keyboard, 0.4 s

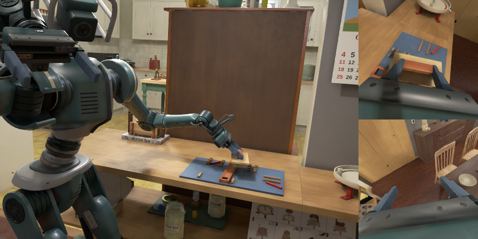R -196 53 520, 63 50 -59, -69 2 -72, 110. L 280 417 1245, 76 64 -12, -16 0 -99, 69. Base. Camera 1324, 1 22 98, 100 -5 0

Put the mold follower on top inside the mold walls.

L> a61 r26 w68 q11 x10
